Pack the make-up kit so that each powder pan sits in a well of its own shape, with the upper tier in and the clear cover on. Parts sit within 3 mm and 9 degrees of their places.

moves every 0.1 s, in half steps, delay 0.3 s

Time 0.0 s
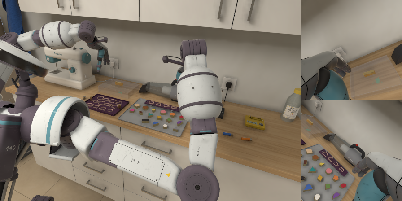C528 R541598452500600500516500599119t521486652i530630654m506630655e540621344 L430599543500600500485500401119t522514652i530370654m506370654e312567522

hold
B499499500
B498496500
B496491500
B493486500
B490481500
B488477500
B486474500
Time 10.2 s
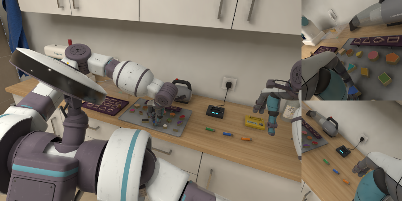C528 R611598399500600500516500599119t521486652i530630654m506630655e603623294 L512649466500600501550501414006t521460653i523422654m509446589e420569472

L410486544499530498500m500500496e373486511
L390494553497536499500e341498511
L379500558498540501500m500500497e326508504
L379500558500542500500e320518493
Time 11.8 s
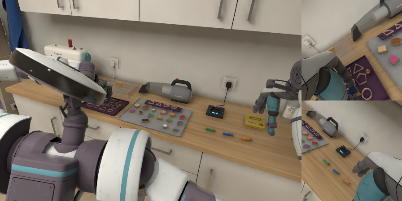C528 R611598399500600500516500599119t521486652i530630654m506630655e603623294 L438641502500600501465500406006t521460652i524422654m509445579e315582451

L500518500
L500508500
hold
hold
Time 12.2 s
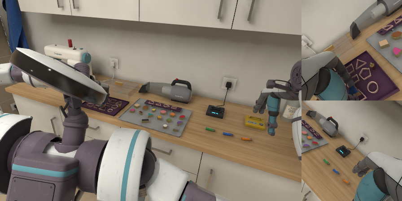C528 R611598399500600500516500599119t521486652i530630654m506630655e603623294 L434645504500600500460500408007t521460653i524422654m509445579e311586449

hold
L497502499504498500500
L495502498506496499500
L495502496504496500500
L496504497
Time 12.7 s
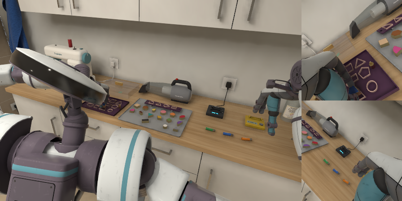C528 R611598399500600500516500599119t521486652i530630654m506630655e603623294 L434646504500600500460500408007t522460653i524422654m509444578e311586449

L500514500
L500520500
L500518500
L500512500t501488497i501512497
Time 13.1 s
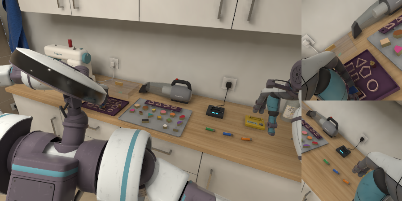C528 R611598399500600500516500599119t521486652i530630654m506630655e603623294 L433646504500600503462503408007t522460653i524422654m509444578e310587448

L500506500t500496499i500504499
Lt500501500i500499500
L500502500
L500500500t500501500
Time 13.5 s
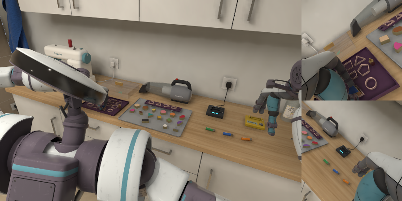C528 R611598399500600500516500599119t521486652i530630654m506630655e603623294 L433650504500600503462503408007t522460653i524422654m509444578e310588449

L500494500i500499500
L502484499t501502500i500498500e498486497
L506468499t501502500e501478497
L514456497500502500500e510472501
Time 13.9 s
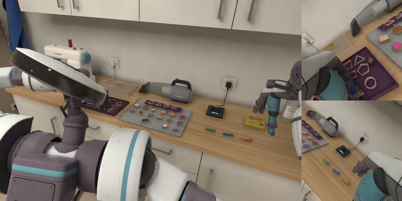C528 R611598399500600500516500599119t521486652i530630654m506630655e603623294 L433650504500600503462503408010t522462653i524420655m509444578e310589449

L538462490500506500500t500503500i500499500m500501506
L566476483500512500500t499503500m500501507
L596492476498516501500i499499500m500499509e570478552
L616498470498520501500t499502500m500500508e589476560
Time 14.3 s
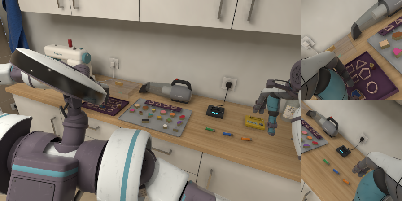C528 R611598399500600500516500599119t521486652i530630654m506630655e603623294 L435643503501600503461503408013t523464653i523418655m509444578e311585448

L629500464498522501500m500500503e597476563
L631500463500522500500m500500503e607478560
L632500465500522500500m500500502e609482556
L629500464500522500500e611488550
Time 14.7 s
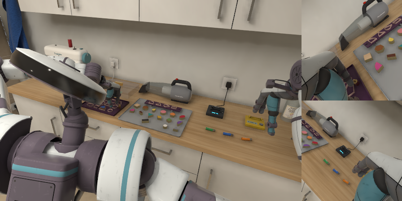C528 R611598399500600500516500599119t521486652i530630654m506630655e603623294 L455641498500600503450502413016t522467653i523417655m509445589e323580457

L630500466499522498500m500500502e612494545
L630500466499522498500m500500502e611494539
L629500464499522498500e614494532
L629500464499522498500e614500528
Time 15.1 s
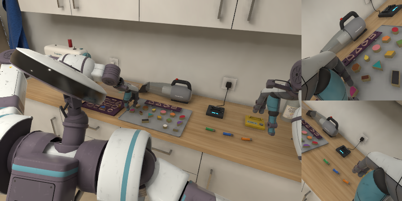C528 R611598399500600500516500599119t521486652i530630654m506630655e603623294 L478641491499600502439501421016t522468653i523417655m509445591e346576469

L629500464499522498500e616502522
L626500466499522498500e613506517
L610500471499520498500e597504510
L590500477501516497500
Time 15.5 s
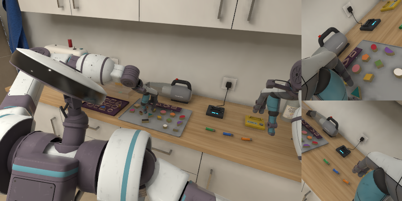C528 R611598399500600500516500599119t521486652i530630654m506630655e603623294 L508642483500600501426500432016t521468653i523417655m509445593e370575476

L561500486501510497500
L533504493501506497500
L512508498
L503510501
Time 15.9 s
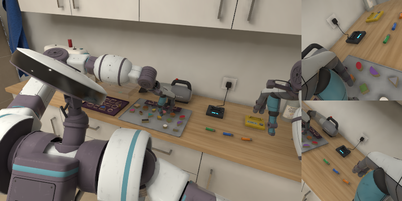C528 R611598399500600500516500599119t521486652i530630654m506630655e603623294 L529642477500600501418500442016t521468653i523417655m509445593e391575478

L500508500
L498506501500500500500
hold
hold
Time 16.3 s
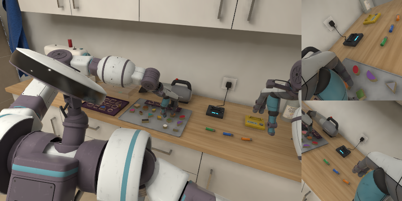C528 R611598399500600500516500599119t521486652i530630654m506630655e603623294 L532643477500600501417501444016t521468653i523417655m509445593e395577478

L500500500
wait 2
L504506495
L509512491
L509526491
L504534495500498500500e506512503
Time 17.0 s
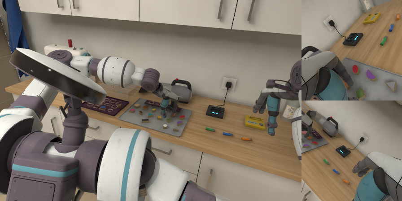C528 R611598399500600500516500599119t521486652i530630654m506630655e603623294 L532644477500600501417501444016t521468653i523417655m509445593e395578479

L502530499e505506502
L500516500t500499500i500501500
L500508500t500496500i501504500
hold
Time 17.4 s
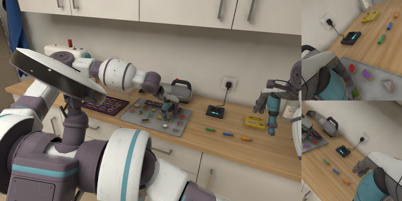C528 R611598399500600500516500599119t521486652i530630654m506630655e603623294 L533648475500600501418500443016t521468653i523417655m509445593e397580479

L500502500i501504500
Lt500497500i500504500
Li500504500
Lt500497500i500504500
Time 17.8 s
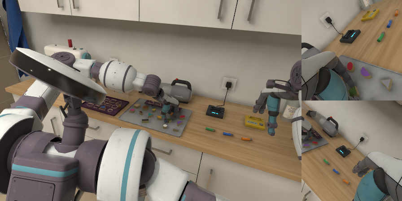C528 R611598399500600500516500599119t521486652i530630654m506630655e603623294 L533651475500600501418501443012t522465653i523420655m509445593e397580479

Lt500499500i500502500
L500500500t500492498i501508498m500501497
L500492500t501486496i502514495m500501496
L498482501t502484495i503516494
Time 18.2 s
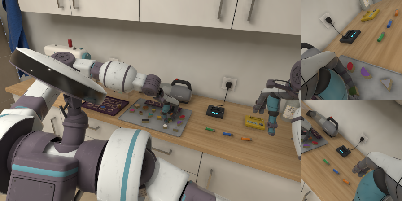C528 R611598399500600500516500599119t521486652i530630654m506630655e603623294 L533651475500600501418501443009t522463653i523423655m509445593e397580479

L494464501t502483495i503516494m500500496
L486452503500498500500i503516495m500500496
L462456510500494500500m500500496e464474493
L436472520500492500500i502516495m500500496e437482494
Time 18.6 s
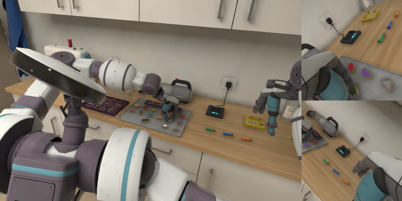C528 R611598399500600500516500599119t521486652i530630654m506630655e603623294 L533648475500600501418501443006t521461653i524425654m509446589e397580479

L403488531498486501500e409490493
L383496536498484501500m500500496e391496490
L373500539500482500500e379502485
L370500538500482500500m500500497e378506479
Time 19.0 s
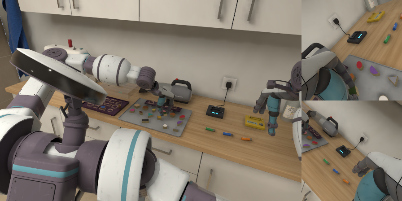C528 R611598399500600500516500599119t521486652i530630654m506630655e603623294 L524641478501600501420501440006t521461653i524424654m509446584e389575478

L370500538498480501500m500499498e379504472
L370500538498482501500e384502464
L371500540499482503500e384510461
L371498540501482502500e388510455
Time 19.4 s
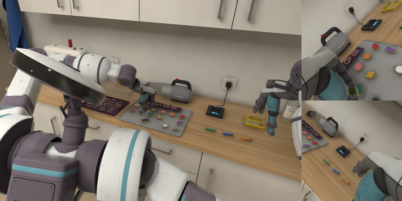C528 R611598399500600500516500599119t521486652i530630654m506630655e603623294 L498641486501600501429502430006t521461653i524424654m509446580e366576475

L371500540501480502500e390516451
L371500540498480501500e394514445
L371500540498482501500e398518440
L371502540499482503500e404522439
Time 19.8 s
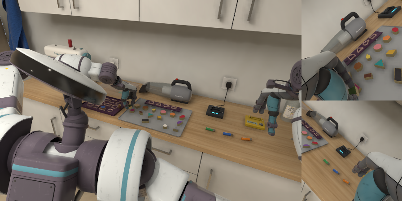C528 R611598399500600500516500599119t521486652i530630654m506630655e603623294 L472641494501600501438502421006t521461653i524424654m509445580e342578467

L373500539501482502500e409526436
L376498537501482502500e418524436
L391500531500484500500e429518439
L412502526498486501500
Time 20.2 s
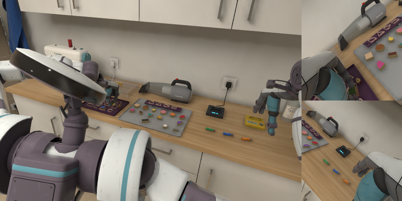C528 R611598399500600500516500599119t521486652i530630654m506630655e603623294 L446641502501600501449501414006t521461653i524424654m509445580e320582456

L440510520
L466520512501494502500
L487524505
L497524502
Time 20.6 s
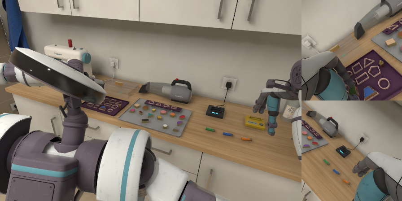C528 R611598399500600500516500599119t521486652i530630654m506630655e603623294 L425641508501600500458501409006t521461653i524424654m509445580e305586443

R500500500 L500516500
L500510500
hold
L500502500
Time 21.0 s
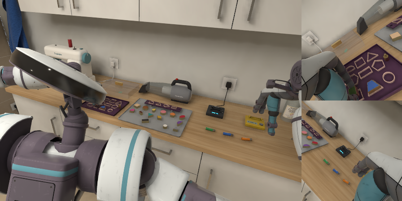C528 R611598399500600500516500599119t521486652i530630654m506630655e603623294 L422645510501600501460501408006t521461653i524424654m509445580e303589441

Lt503484495m500499499
hold
hold
L500500500498496497500
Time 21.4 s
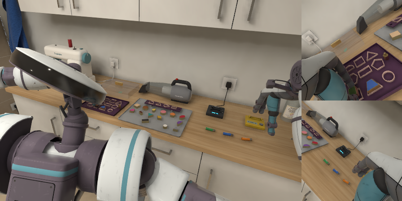C528 R611598399500600500516500599119t521486652i530630654m506630655e603623294 L422646510501600501460501408006t521461653i524424654m509445579e303590442

L497500499496494493500
L497500499497494495500
L497502499500496496500
L500510500
